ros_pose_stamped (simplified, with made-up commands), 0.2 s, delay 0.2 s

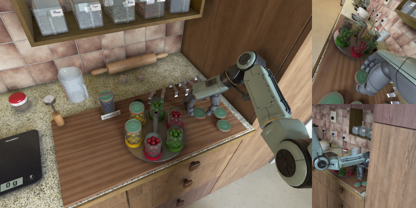R 548 -113 44, 0 -1 -100, 59 80 0, 47, tips 19 22 148, 31 88 150, 8 88 149, -13 48 73. Base. Camera 185 336 654, 58 -38 -73, -51 -86 4
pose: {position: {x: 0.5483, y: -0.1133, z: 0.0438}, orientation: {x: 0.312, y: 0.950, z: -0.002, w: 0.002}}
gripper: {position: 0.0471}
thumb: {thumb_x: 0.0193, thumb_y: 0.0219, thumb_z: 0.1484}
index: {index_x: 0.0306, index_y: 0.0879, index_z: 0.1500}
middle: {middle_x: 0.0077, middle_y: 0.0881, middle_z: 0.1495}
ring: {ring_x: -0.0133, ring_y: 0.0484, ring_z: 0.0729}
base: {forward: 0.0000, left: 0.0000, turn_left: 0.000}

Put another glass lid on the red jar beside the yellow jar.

pose: {position: {x: 0.5290, y: -0.0817, z: 0.1130}, orientation: {x: 0.292, y: 0.956, z: -0.001, w: 0.000}}
gripper: {position: 0.0321}
thumb: {thumb_x: 0.0203, thumb_y: 0.0348, thumb_z: 0.1464}
index: {index_x: 0.0298, index_y: 0.0818, index_z: 0.1491}
middle: {middle_x: 0.0079, middle_y: 0.0822, middle_z: 0.1479}
ring: {ring_x: -0.0133, ring_y: 0.0496, ring_z: 0.0693}
base: {forward: -0.0001, left: 0.0000, turn_left: 0.000}
